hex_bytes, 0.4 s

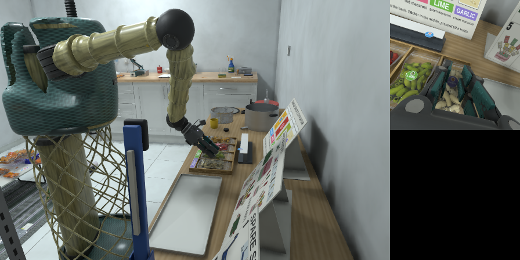R 65 510 1076, 73 66 -15, -21 1 -98, 24. Camera 599, -1 35 94, 100 4 0

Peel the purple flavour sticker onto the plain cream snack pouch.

7D48367F27FF800801CBD
